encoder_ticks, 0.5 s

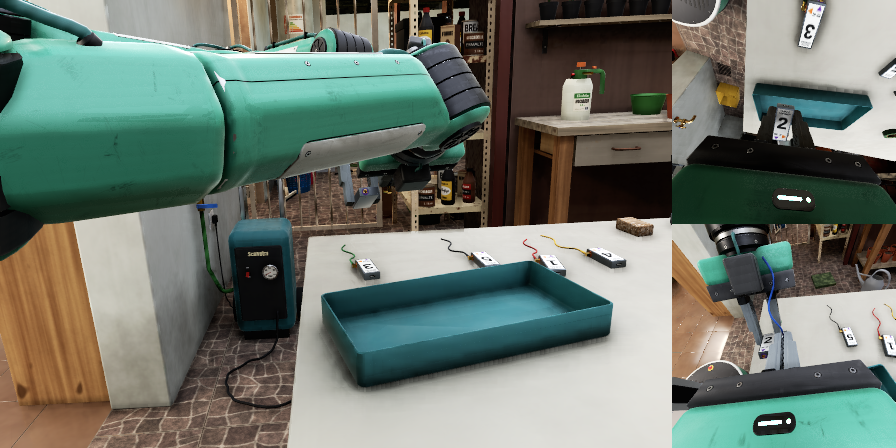R joints 77 13 -82 66 -49 57 110, 662 133 169, -20 84 -50, 97 24 1, 2. L joints 76 48 -77 100 94 -66 154, 626 160 139, 13 -48 -87, 96 26 0, 24. Torso joints 625. Camera 655 -510 298, -9 95 -28, 100 8 -5
2929,2198,1116,2797,1486,2698,3301,2,2914,2593,1167,3187,3117,1294,3798,24,625

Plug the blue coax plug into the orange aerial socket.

2928,2211,1112,2824,1484,2682,3322,0,2914,2593,1167,3187,3117,1294,3798,0,625
